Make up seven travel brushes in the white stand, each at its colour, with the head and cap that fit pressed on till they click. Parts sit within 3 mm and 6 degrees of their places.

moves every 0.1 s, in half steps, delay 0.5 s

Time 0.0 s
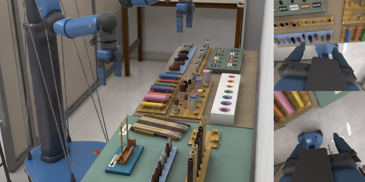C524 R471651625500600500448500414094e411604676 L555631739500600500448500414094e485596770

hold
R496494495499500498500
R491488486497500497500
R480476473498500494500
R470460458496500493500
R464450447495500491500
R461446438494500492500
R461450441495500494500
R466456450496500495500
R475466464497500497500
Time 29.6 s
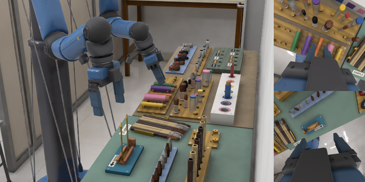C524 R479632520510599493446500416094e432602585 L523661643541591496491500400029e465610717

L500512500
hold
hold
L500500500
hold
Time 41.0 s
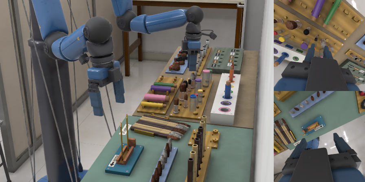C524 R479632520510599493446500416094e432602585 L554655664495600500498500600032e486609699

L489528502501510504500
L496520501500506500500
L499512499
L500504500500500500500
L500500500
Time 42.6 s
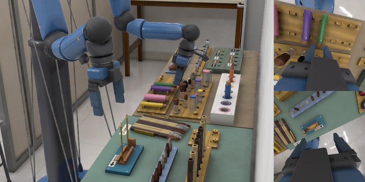C524 R479632520510599493445500416094e432602585 L541672664478597506527500596032e484609699

hold
hold
hold
hold
hold
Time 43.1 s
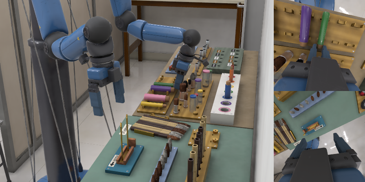C524 R479632520510599493446500416094e432602585 L541676664477597507527500596015e485609698

L501484499
L504466499499500496500
L512452495495498483500
L518446490492496473500
L523440487492496467500
L525438486492496464500
L526440487492496464500
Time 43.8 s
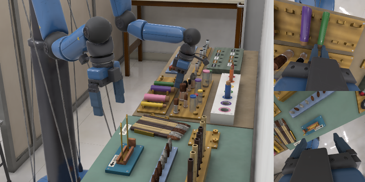C524 R479632520510599493445500416094e432602585 L541674664477597506527500596014e485609698

L528440486492496464500
L531440483491496463500
L532442482491496463500
L535444482492496464500
L539448481492496464500
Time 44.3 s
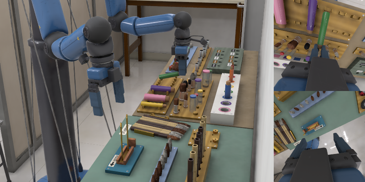C524 R479632520510599493446500416094e432602585 L547658661506600499524500597014e477610702

L544456477494496463500
L548462473494496463500
L554468470494496463500
L557476470494496463500
L558486469494496463500
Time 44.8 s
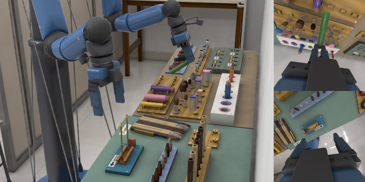C524 R479632520510599493446500416094e432602585 L556642656540592492520500598014e471610706

L560494468494496463500
L561498469495496461500
L561502469495496461500
L558506469495496461500
L555510469494496463500
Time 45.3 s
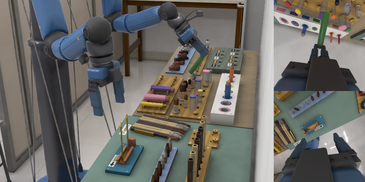C524 R479632520510599493446500416094e432602585 L570633649569572489516500599014e471610706

L544522477496496469500
L531530483497498473500
L516532491497500481500
L506528497499500490500
L503520500
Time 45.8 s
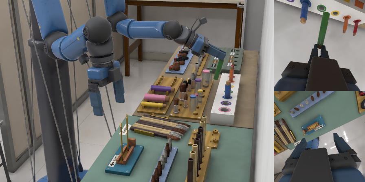C524 R479632520510599493446500416094e432602585 L587634640590542490511500599014e475610702

L500514500
hold
hold
hold
L500504503
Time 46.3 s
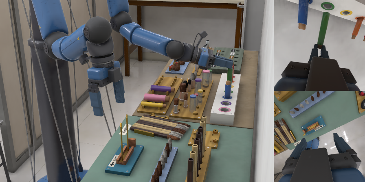C524 R479632520510599493446500416094e432602585 L593641636596524490510500599014e480609697

L500510503499498499500
L500516503
L500522500500500500500
hold
L500504500
L500500500
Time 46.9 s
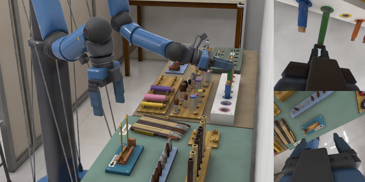C524 R479632520510599493445500416094e432602585 L593643636596525490510500599014e480609696

hold
L500502500
L500516500
L500530500
L500526500
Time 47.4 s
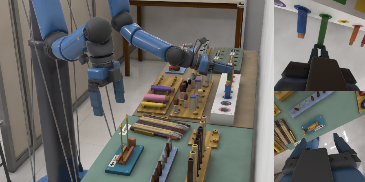C524 R479632520510599493445500416094e432602585 L593646637597524491510500600014e481609695

L499518501500500500510
L499510501
hold
L501500501
hold
L500500500
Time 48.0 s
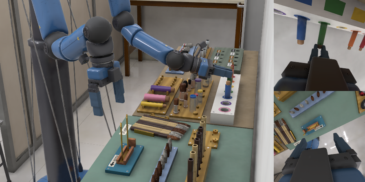C524 R479632520510599493446500416094e432602585 L593651636597524491510500600014e483609694

hold
hold
hold
L489486502
L476472503501500501514
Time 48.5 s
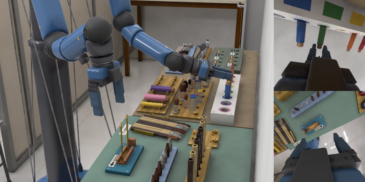C524 R479632520510599493446500416094e432602585 L593653637597524491510500600024e483609694

L460470506501502510500
L450474510502502517500
L448488514503502527500
L453500513504504534500
L456508510504504537500
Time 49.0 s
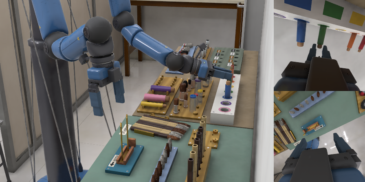C524 R479632520510599493445500416094e432602585 L592652637597524491510500600024e482609695

L457512512504504537500
L455514513506506537500
L455512513507506537500
L454514512505504539500
L456514510506504537500
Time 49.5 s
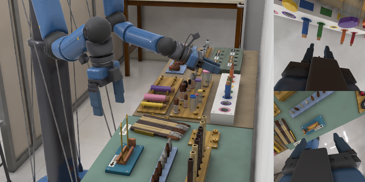C524 R479632520510599493446500416094e432602585 L579647640590543489512500599038e473610703

L457514512506504537500
L458514513506504537500
L458514513507504537500
L455514513508504539500
L455514513509504537500
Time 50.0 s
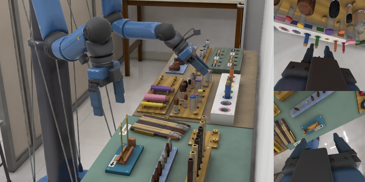C524 R479632520510599493446500416094e432602585 L567650643568572489516500599038e470610706

L455514513509504537500
L457514515508504536500
L457516515509504537500
L457516512509504537500
L460516512508504536500
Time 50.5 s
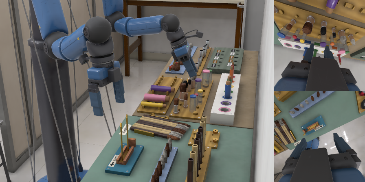C524 R479632520510599493446500416094e432602585 L555654646539592492520500598038e473610704

L467518511507504532500
L477518507507504526500
L487518504506502519500
L494520503504502513500
L499518501
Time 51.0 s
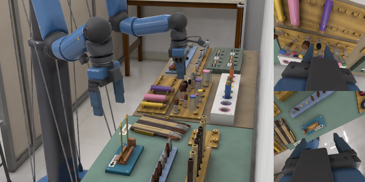C524 R479632520510599493445500416094e432602585 L543659650504600499524500597038e478610700

L500512500501500501500
hold
hold
L500500500
hold
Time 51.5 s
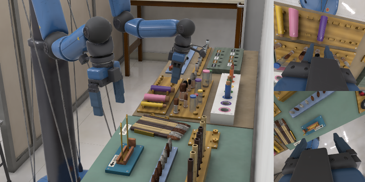C524 R479632520510599493446500416094e432602585 L537664652482598505527500596038e483609697

L500502500
L500512500500500503500
L500524500500500506500
L500530500501500507500
L500532500503500506500
L500526500
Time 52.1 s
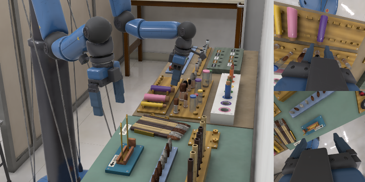C524 R479632520510599493445500416094e432602585 L537666652482598505527500596038e484609696

L500520500500500500462
L499512501
L499506501
hold
L500502500
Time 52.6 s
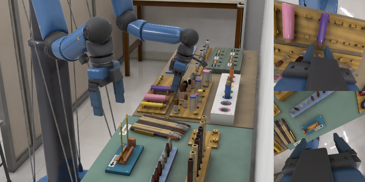C524 R479632520510599493445500416094e432602585 L537673652477597507527500596038e486608695

hold
hold
hold
hold
L500484500
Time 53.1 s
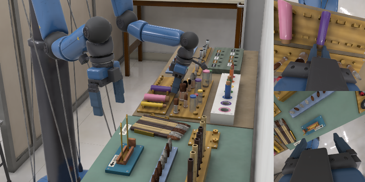C524 R479632520510599493446500416094e432602585 L537675652477597506527500596020e487608694

L501466499499500496500
L503448497495500483500
L506434495492500473500
L507426493490500468500
L507424493491500466500
L510422491491500463500
L516424488489498464500
L522430480489500464500
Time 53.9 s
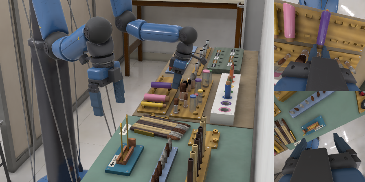C524 R480632520510599493446500416094e432602585 L538669651483598505527500596020e484609696

L530434473489500464500
L539444465489500464500
L546458459492500464500
L552472450491500463500
L557482446489500464500
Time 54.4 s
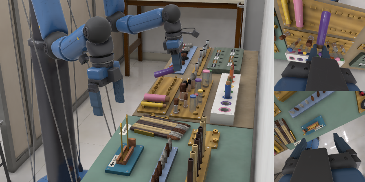C524 R479632520510599493445500416094e432602585 L540648649516599495527500596020e474610703

L558490448489500464500
L558496448489500464500
L558500448488500463500
L557500446488500463500
L558500448489500464500
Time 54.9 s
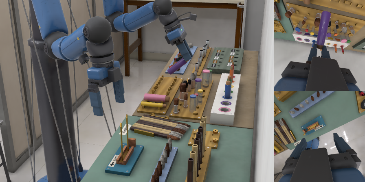C524 R479632520510599493445500416094e432602585 L552634639548587487527500596020e473610703

L558502448491500463500
L557504446491500463500
L554510449489500464500
L543520461492500470500
L530530473491500475500
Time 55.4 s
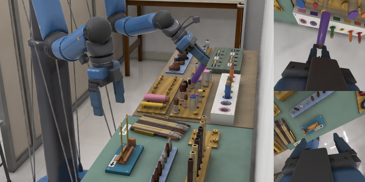C524 R479632520510599493446500416094e432602585 L568633624575563479527500596020e476610699

L516534485494500484500
L507532493496502490500
L501522499
L500512500
L499506501
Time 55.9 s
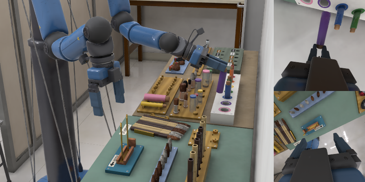C524 R479632520510599493446500416094e432602585 L583635610591533475527500596020e482608689

hold
L500500500501498499500
hold
L500500500500500500500
hold
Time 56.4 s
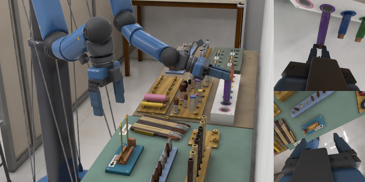C524 R479632520510599493446500416094e432602585 L585642608593524473527501596020e485607686

hold
L500502503
L499508501
L499518501
L500520500
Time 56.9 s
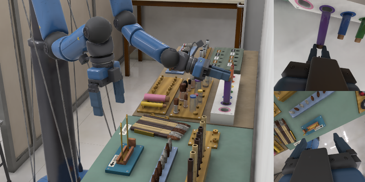C524 R479632520510599493445500416094e432602585 L585643608594524474527500596020e485607686

L500514500
hold
hold
hold
hold
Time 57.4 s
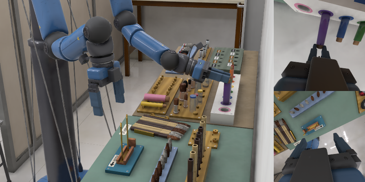C524 R479632520510599493446500416094e432602585 L585645608593524474527500596020e485607685

hold
L500498500
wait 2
L501514501
L500530503
L500528503
L501520501500500500510
L501512501
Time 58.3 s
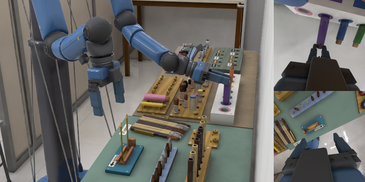C524 R479632520510599493446500416094e432602585 L585646608593524474527500596020e486606685

hold
hold
hold
hold
hold
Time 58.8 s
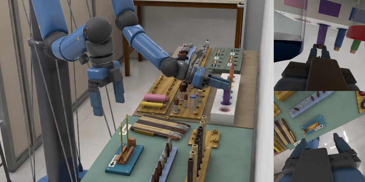C524 R479632520510599493445500416094e432602585 L585652608593524474527501596020e487606683

hold
hold
hold
L489486502
L478474506501500501512
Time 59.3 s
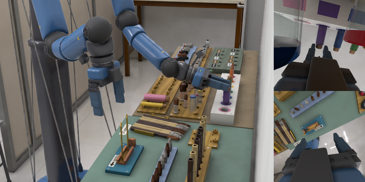C524 R479632520510599493446500416094e432602585 L585653608593524474527501596030e487605683

L463472512504500507500
L451474517505500514500
L449484519506500524500
L454496515508500530500
L457506515509500534500
L458512513511500536500
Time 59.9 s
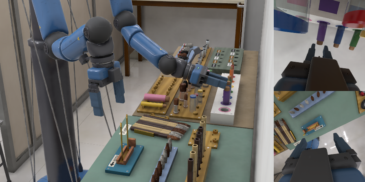C524 R479632520510599493446500416094e432602585 L582649609593526474527500596030e485607685

L457514515511500536500
L457512515509500534500
L457512515509500534500
L457514515511500536500
L457514515511500536500
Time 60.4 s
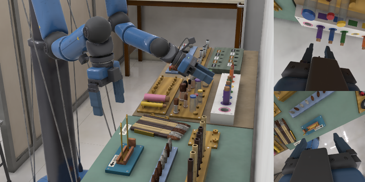C524 R479632520510599493446500416094e432602585 L568647614583551477527500596042e477609694

L457514515509500534500
L457514515509500534500
L458514516511500536500
L458514516509500537500
L457514515509500534500
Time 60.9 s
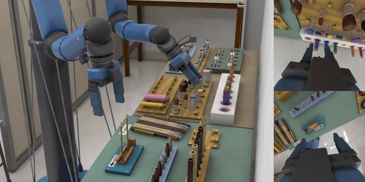C524 R479632520510599493446500416094e432602585 L556651618561577483527500596042e477609695

L457514515509500534500
L455514516511500536500
L457514515511500536500
L461514513509500534500
L468516512508500530500
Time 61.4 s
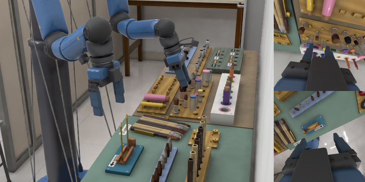C524 R479632520510599493446500416094e432602585 L544655622532594491527500596042e479609693

L475518509507500523500
L486520505505500517500
L493518504502500511500
L497514503
L500512500501500501500
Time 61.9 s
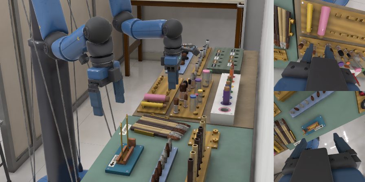C524 R479632520510599493446500416094e432602585 L533659626500600500527500596042e483608689

hold
hold
hold
L497512500501500501500
L497526500501498504500
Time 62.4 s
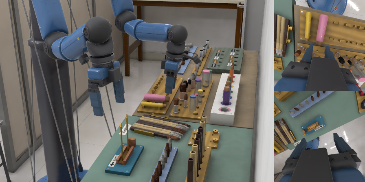C524 R479632520510599493446500416094e432602585 L530664627488599503527501596042e486607687

L500532500501498507500
L501532499
L501528499500500503500
L499520501501500501460
L499512501500500500460
L500508500500500500460
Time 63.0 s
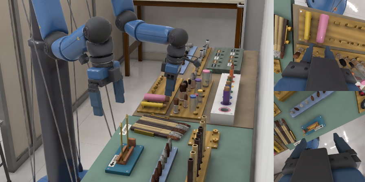C524 R479632520510599493446500416094e432602585 L530667627486599504527500596042e487606686

hold
L500500500499500499470
hold
hold
hold
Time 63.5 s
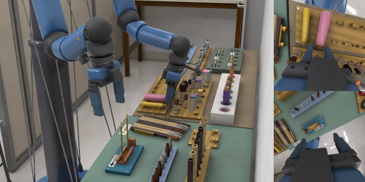C524 R479632520510599493446500416094e432602585 L530674627483598505527500596042e489606684

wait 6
L501486499
L503468497499500496500
L512454492497500484500
L519446488493500471500
L524440484491500466500
